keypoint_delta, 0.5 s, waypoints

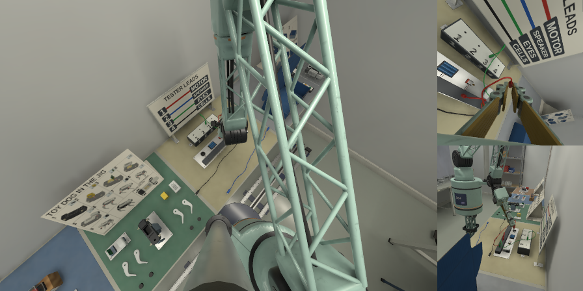R 32 729 515, -8 69 72, 23 -69 68, 11. Base. Head 42 66. Camera 940, 0 91 41, 100 0 0

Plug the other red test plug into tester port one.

R395510489425499466434531453 B500500500 E499499
